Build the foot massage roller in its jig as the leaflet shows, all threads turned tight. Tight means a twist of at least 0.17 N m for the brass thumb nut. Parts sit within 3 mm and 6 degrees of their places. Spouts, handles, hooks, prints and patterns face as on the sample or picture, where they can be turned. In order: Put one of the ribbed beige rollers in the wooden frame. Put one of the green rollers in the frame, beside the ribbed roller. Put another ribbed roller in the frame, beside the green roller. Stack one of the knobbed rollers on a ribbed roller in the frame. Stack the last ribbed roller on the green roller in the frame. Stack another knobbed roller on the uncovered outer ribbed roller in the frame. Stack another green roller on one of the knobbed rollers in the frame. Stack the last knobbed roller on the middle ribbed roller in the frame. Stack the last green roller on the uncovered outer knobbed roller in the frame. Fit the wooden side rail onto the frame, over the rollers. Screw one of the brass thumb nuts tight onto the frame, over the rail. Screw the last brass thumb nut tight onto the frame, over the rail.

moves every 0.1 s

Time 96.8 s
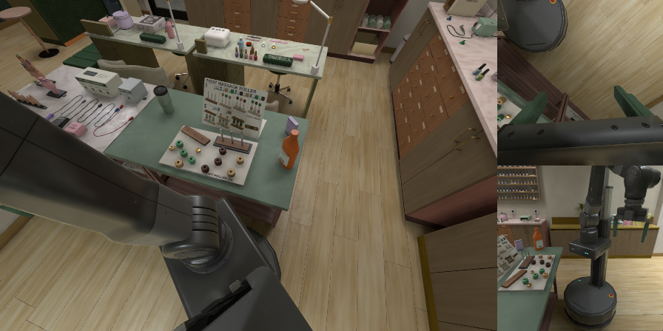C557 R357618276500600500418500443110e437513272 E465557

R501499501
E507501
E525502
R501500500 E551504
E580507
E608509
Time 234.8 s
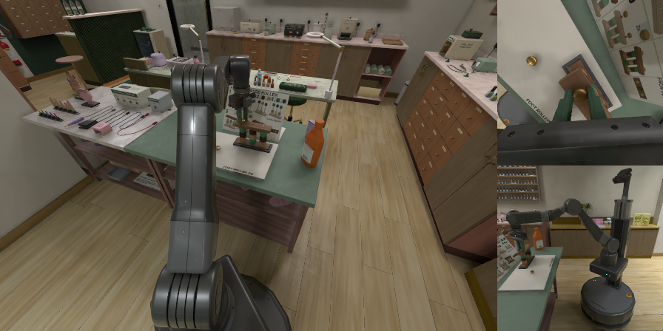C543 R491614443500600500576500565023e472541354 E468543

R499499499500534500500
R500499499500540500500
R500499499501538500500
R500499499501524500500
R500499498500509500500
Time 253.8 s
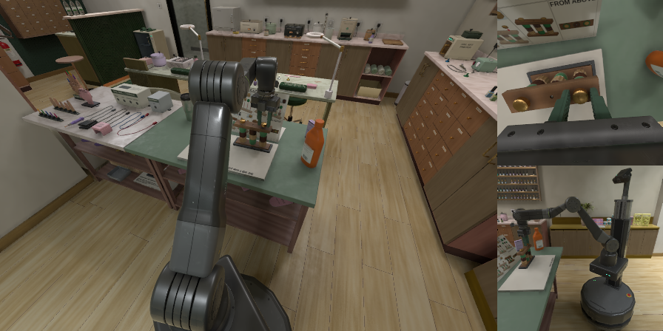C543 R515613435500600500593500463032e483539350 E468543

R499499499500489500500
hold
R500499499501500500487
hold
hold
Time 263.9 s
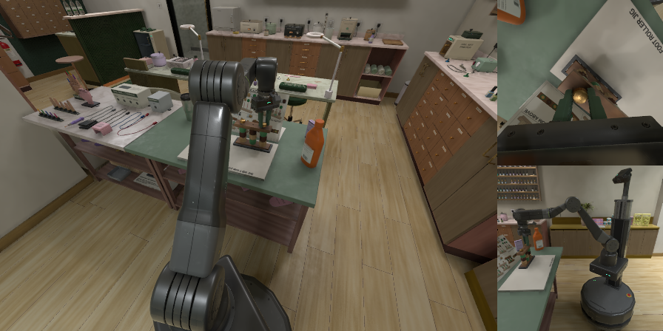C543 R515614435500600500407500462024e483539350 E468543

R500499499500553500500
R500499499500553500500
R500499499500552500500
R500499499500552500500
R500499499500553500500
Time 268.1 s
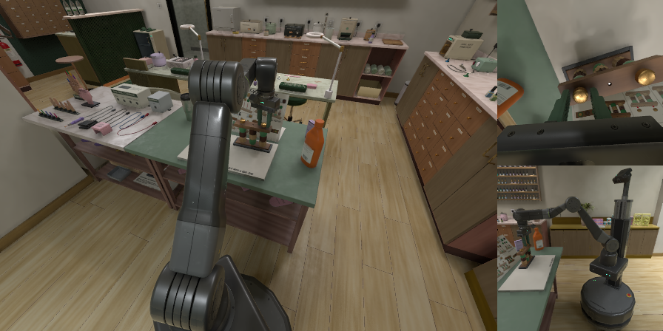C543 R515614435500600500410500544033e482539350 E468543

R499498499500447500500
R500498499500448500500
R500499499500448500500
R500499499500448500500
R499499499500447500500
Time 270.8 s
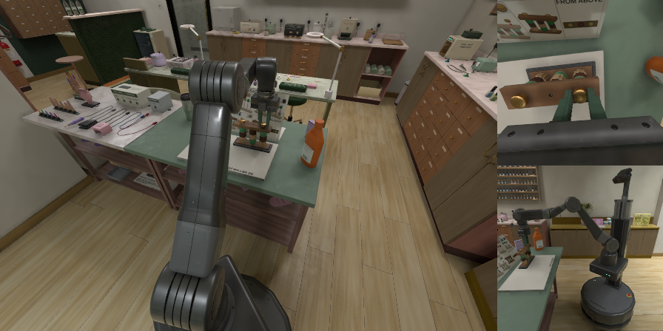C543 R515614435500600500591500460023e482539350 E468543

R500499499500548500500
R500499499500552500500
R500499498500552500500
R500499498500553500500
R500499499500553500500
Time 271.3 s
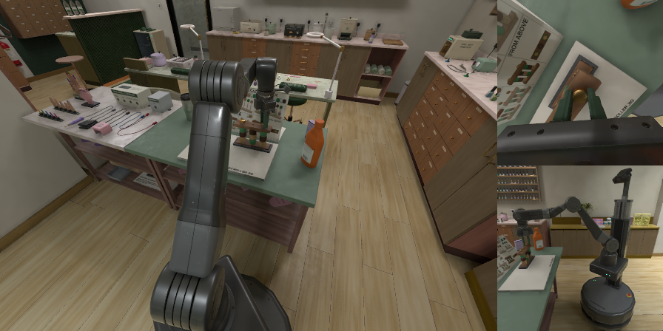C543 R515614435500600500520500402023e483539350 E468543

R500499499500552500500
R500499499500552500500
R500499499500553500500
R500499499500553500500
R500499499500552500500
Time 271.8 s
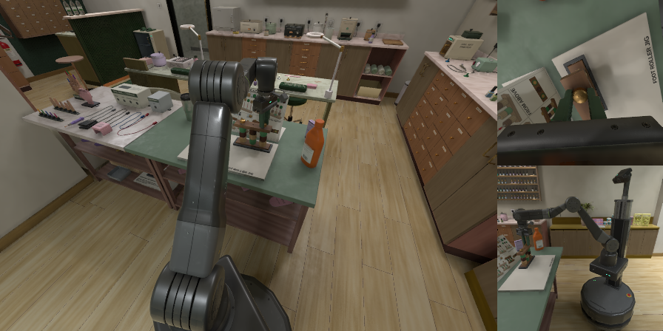C543 R515614435500600500436500423023e483539350 E468543

R500499499500552500500
R500499499500553500500
R500499499500553500500
R500499499500552500500
R500499499500552500500
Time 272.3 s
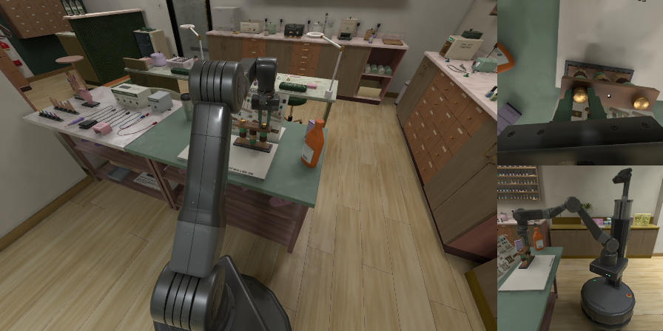C543 R515614435500600500402500521023e483539350 E468543

R500499499500553500500
R500499499500553500500
R500499499500552500500
R500499499500552500500
R500499498500553500500
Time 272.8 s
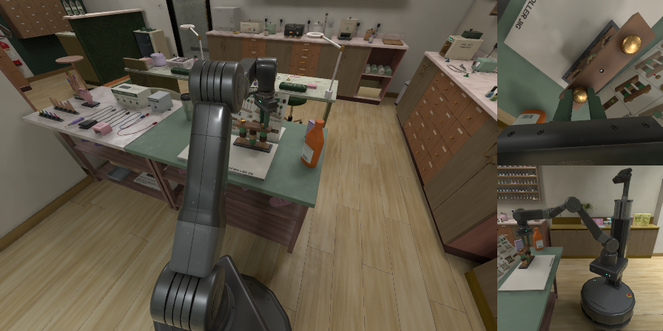C543 R515614435500600500464500593023e483539350 E468543

R500499498500553500500
R500499499500552500500
R500499499500552500500
R500499499500553500500
R500499498500553500500
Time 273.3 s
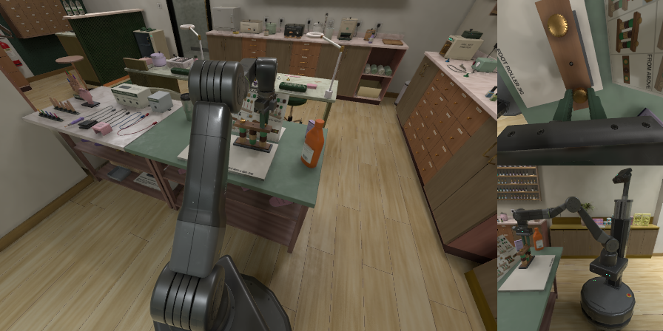C543 R515614435500600500550500586023e483539350 E468543

R500499498500552500500
R500499499500552500500
R500499499500553500500
R500499498500541500500
R500499498500519500500
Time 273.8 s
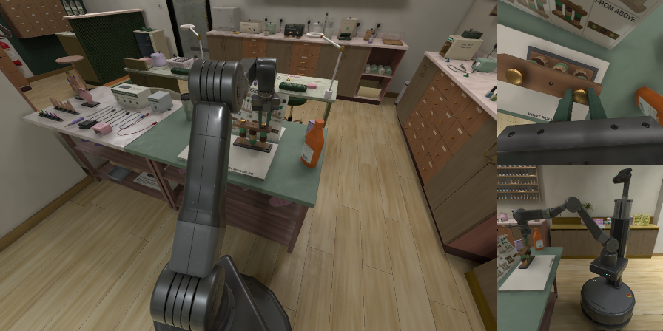C543 R515614435500600500600500502023e482538350 E468543

R500499499500505500500
hold
hold
R500499498500500500510
R500499498500500500509
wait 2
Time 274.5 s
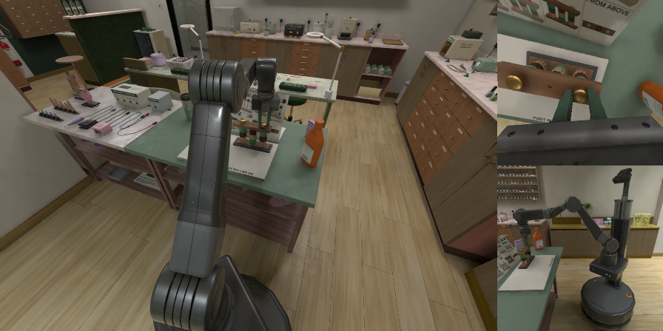C543 R515614435500600500600500497032e482538349 E468543

hold
hold
R499499499500488500500
R499499499500467500500
R500499499500452500500
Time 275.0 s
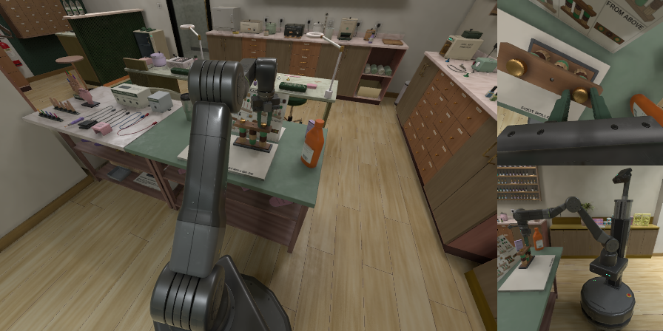C543 R515614435500600500596500529032e482538350 E468543

R500499499500448500500
R500499499500447500500
R499498499500447500500
R499498499500448500500
R500499499500448500500
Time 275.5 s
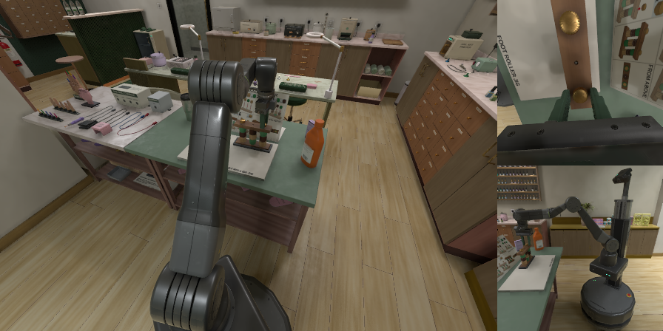C543 R515614435500600500528500596032e482539350 E468543

R500499499500447500500
R500499499500447500500
R500499499500448500500
R500499499500448500500
R500499498500448500500
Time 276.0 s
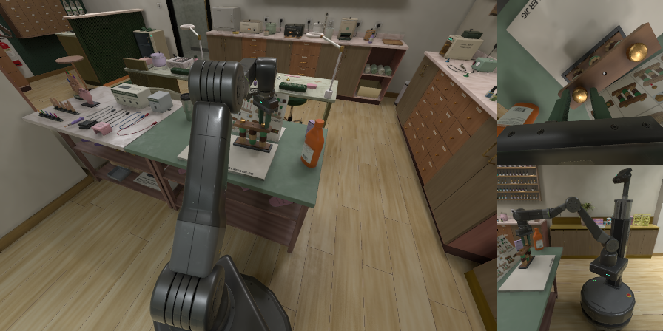C543 R515614435500600500435500576032e482539350 E468543

R499499498500447500500
R499499499500447500500
R500499499500448500500
R500499499500448500500
R500499499500447500500
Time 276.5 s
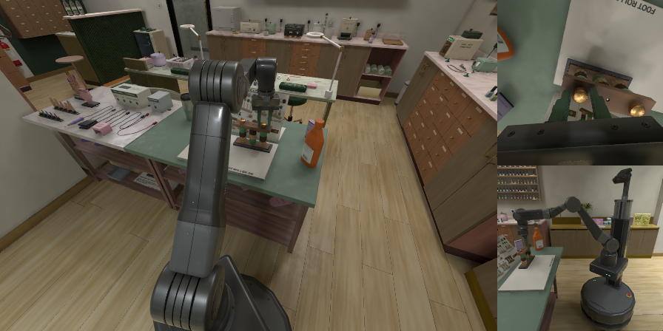C543 R515614435500600500401500486032e482539350 E468543

R499499499500447500500
R500499499500448500500
R500499499500448500500
R500499499500447500500
R499499498500447500500
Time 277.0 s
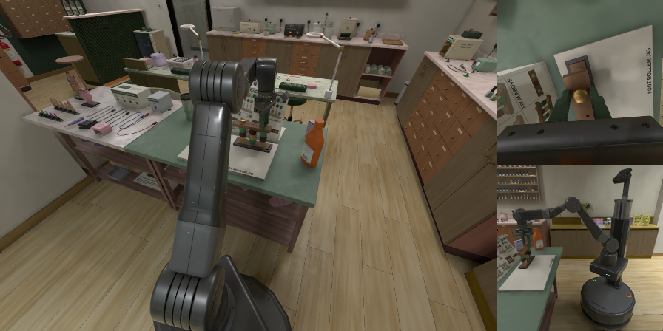C543 R515614435500600500458500409032e483539350 E468543

R500499498501448500500
R500499499501448500500
R500499499500448500500
R499499499500447500500
R500498499500447500500
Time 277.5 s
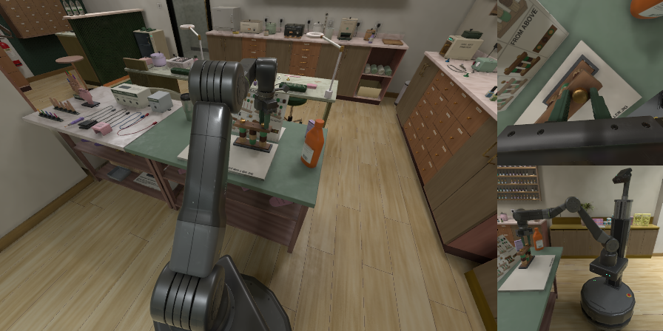C543 R515614435500600500553500415032e483539350 E468543

R500498499500448500500
R500499499500448500500
R499499499501459500500
R499499499501480500500
hold
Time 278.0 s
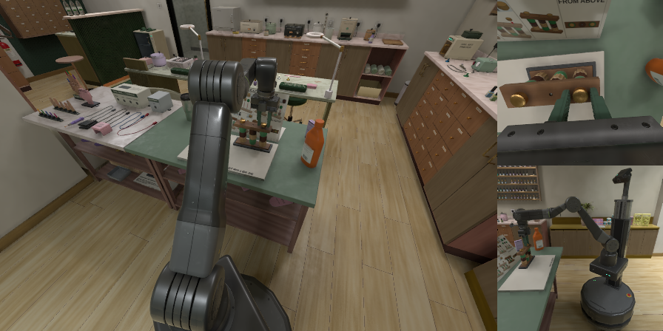C543 R515614435500600500594500467032e482539350 E468543

hold
R500499499500501500486
hold
R500499498500500500500
hold
R500499499
hold
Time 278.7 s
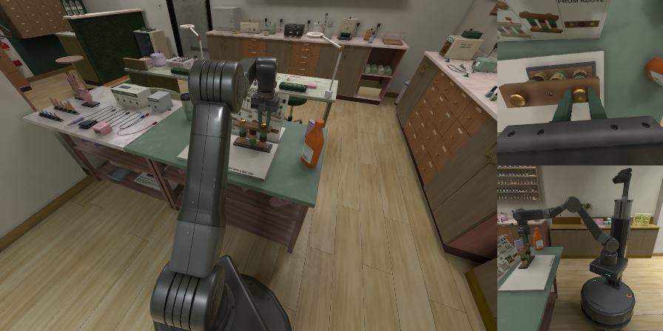C543 R515614435500600500594500466024e483539350 E468543

R500499499500512500500
R500499499500533500494
R500499499500547500500
R500499499500552500500
R500499499500553500500
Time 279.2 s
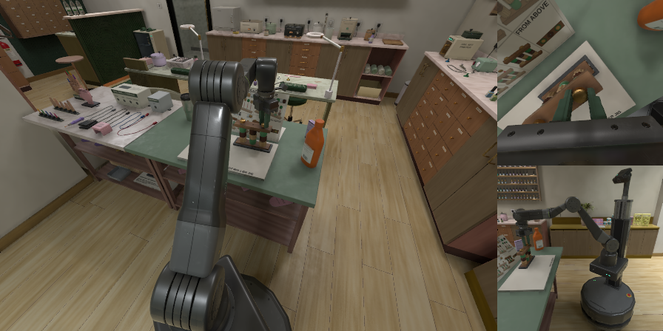C543 R515614435500600500548500412024e483539350 E468543

R500499499500552500500
R500499499500552500500
R500499499500553500500
R500499499500553500500
R500499499500552500500
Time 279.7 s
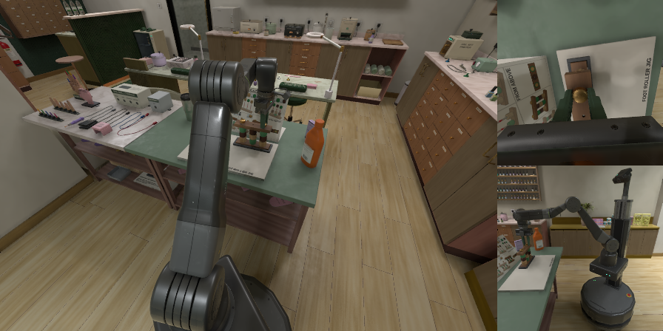C543 R515614435500600500453500412024e483539350 E468543

R500499499500552500500
R500499498500553500500
R500499498500553500500
R500499498500552500500
R500499499500552500500
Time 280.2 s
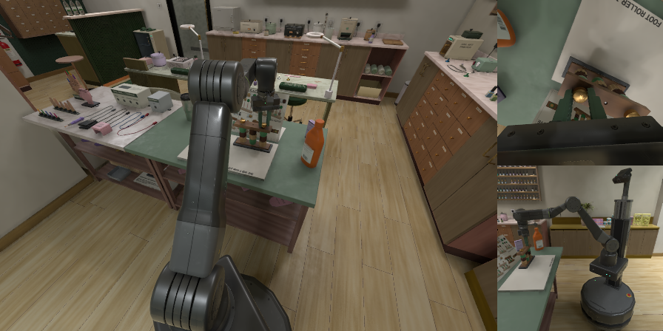C543 R515614435500600500400500491024e482538349 E468543

R500499499500553500500
R500499498500553500500
R500499498500552500500
R500499499500552500500
R500499499500553500500
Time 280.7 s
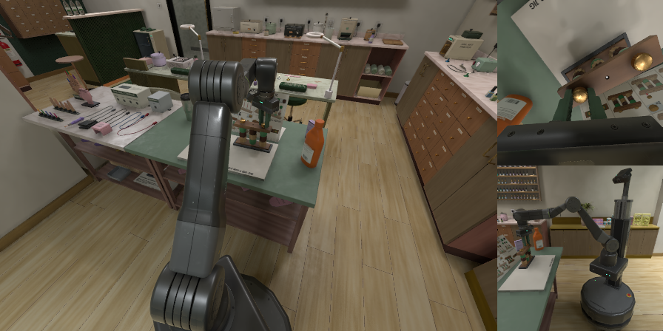C543 R515614435500600500438500579024e482539350 E468543

R499499498500553500500
R499499499500552500500
R499499499500552500500
R499499499500553500500
R500499499500553500500
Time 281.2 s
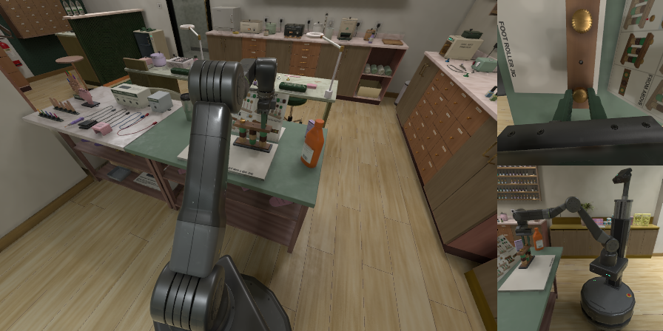C543 R515614435500600500533500595024e482539350 E468543

R500499499500552500500
R499499499500552500500
R499499499501553500500
R499499499501553500500
R500499499500552500500
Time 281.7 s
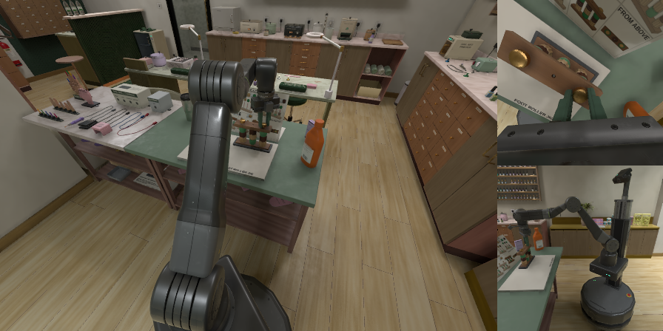C543 R515614435500600500597500525024e482539350 E468543

R500499499500540500500
R500499499500520500500
hold
hold
R500499499501500500510
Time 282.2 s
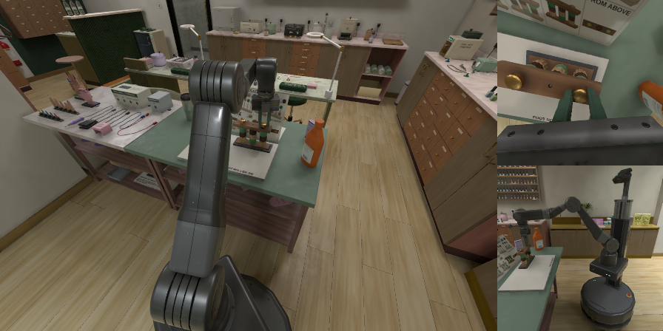C543 R515614435500600500600500498024e483539350 E468543

R500499499501500500509
R500499499500500500500
hold
R499499499500496500500
R499499499500478500500
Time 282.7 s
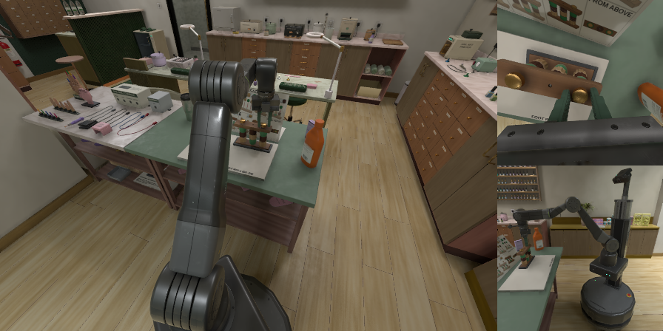C543 R515614435500600500600500504033e482539350 E468543

R500499499500458500500
R500499499500449500500
R500499498500448500500
R499499498500448500500
R500498499500448500500
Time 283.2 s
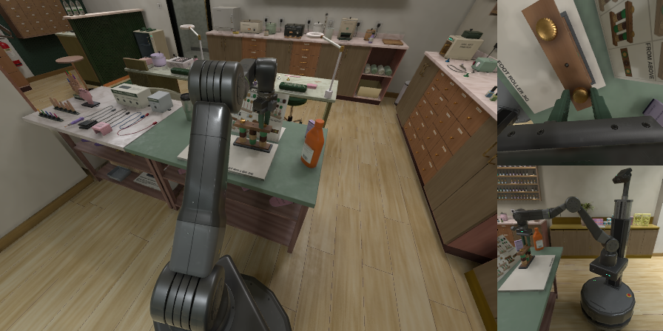C543 R515614435500600500555500584033e482539350 E468543

R500498499500447500500
R500499499500447500500
R499499499500448500500
R499499499500448500500
R500499499500447500500
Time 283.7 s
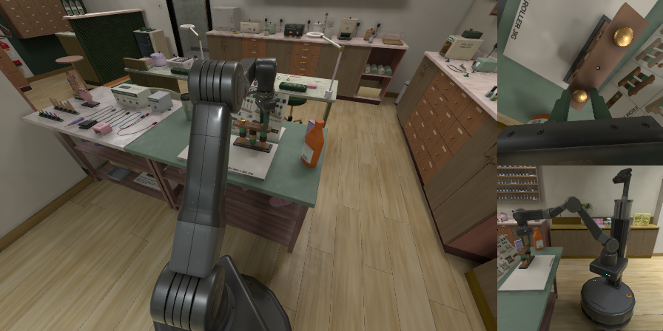C543 R515614435500600500459500591033e482539350 E468543

R500499499500447500500
R500499499500448500500
R500499499500448500500
R500499499500448500500
R500499498500448500500
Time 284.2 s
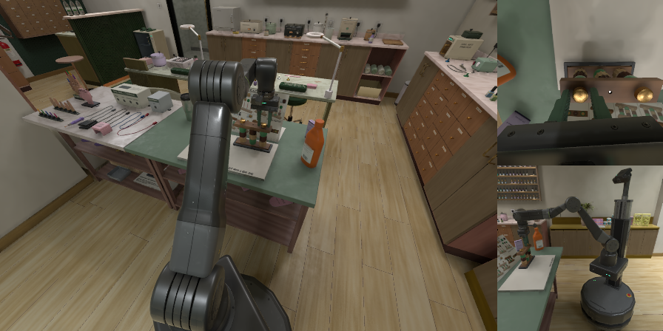C543 R515614435500600500401500516033e482539350 E468543

R499499498500447500500
R499498499500447500500
R500498499500448500500
R500499499500448500500
R500499499500447500500
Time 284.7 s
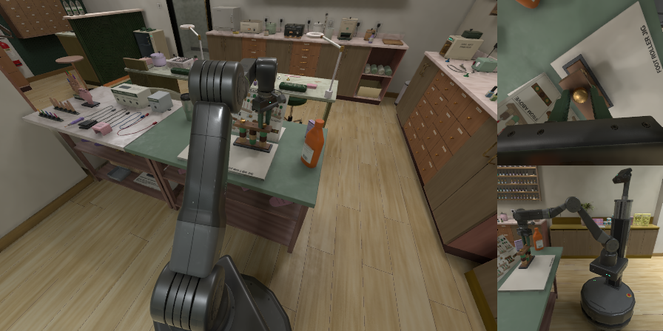C543 R515614435500600500433500426033e483539350 E468543

R499499499500447500500
R500499499500448500500
R500499499500448500500
R500499499500448500500
R499499498501447500500
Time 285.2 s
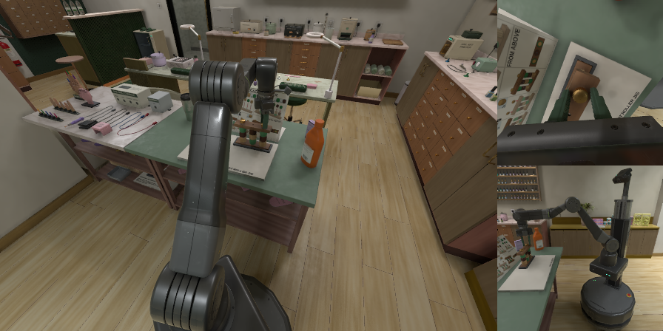C543 R515614435500600500525500403033e483539350 E468543

R499499498501447500500
R500498499500448500500
R500499499500448500500
R500499499500451500500
R500499499500469500500
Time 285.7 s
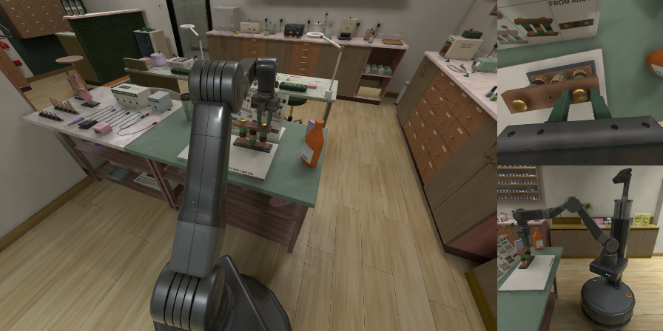C543 R515614435500600500593500462033e483539350 E468543

hold
hold
R500499499501500500486
hold
hold
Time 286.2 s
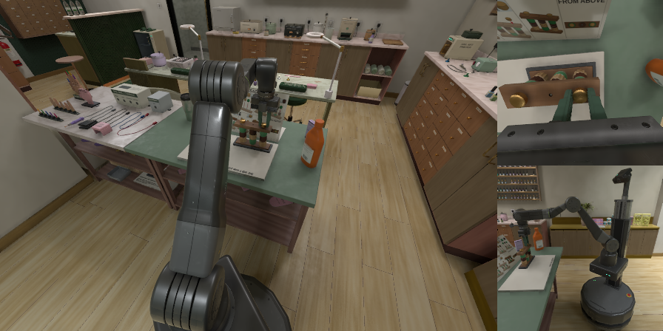C543 R515614435500600500594500466024e483539350 E468543

hold
R499498498500504500500
R499498498500523500494
R500498499500544500500
R500499499500553500500
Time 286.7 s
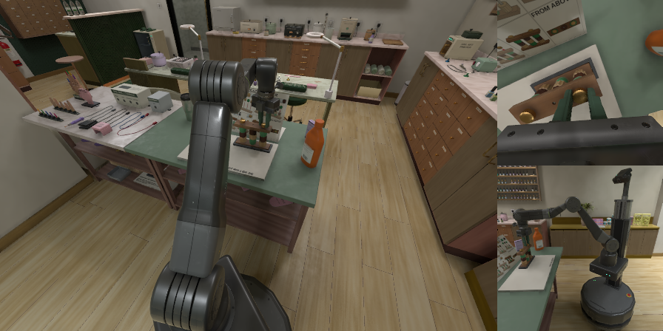C543 R515614435500600500571500430024e483539350 E468543

R500499499500555500500
R499499499500555500500
R499499499500555500500
R499499499500556500500
R499499500500555500500
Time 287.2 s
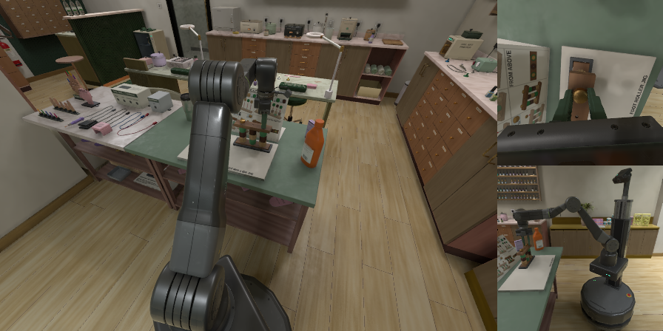C543 R515614435500600500476500403024e482539350 E468543

R500499500500554500500
R500499499501555500504
R500499499501556500500
R500499499500556500500
R500499500500555500500
